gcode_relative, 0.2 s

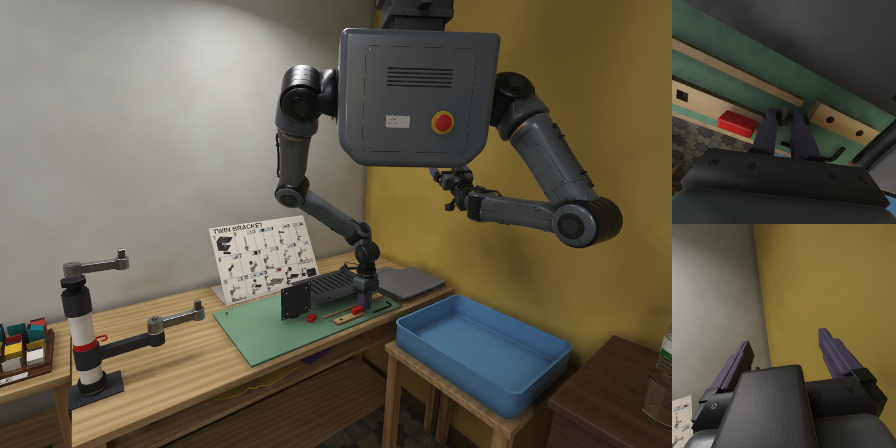R 376 -237 1286, 92 8 39, 6 -100 6, 94. L 286 39 781, 0 0 -100, 77 -64 0, 23. Base. Camera -833 189 1394, 96 -3 -26, -3 -100 2

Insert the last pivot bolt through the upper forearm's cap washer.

T2 G91 G1 X0.0 Y0.0 Z0.0 A0.0 B0.0 C0.0 S19.0
